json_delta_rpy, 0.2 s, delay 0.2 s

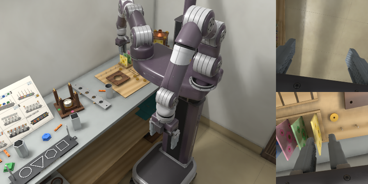R -201 -608 150, 1 0 -100, 100 -8 1, 26. L 387 207 333, 0 0 -100, 0 100 0, 94. Base. Camera 913 543 1108, -57 -51 -65, -66 75 -1

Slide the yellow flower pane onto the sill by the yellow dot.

{"right": {"position": {"x": -5.0, "y": -4.2, "z": -10.5}}}
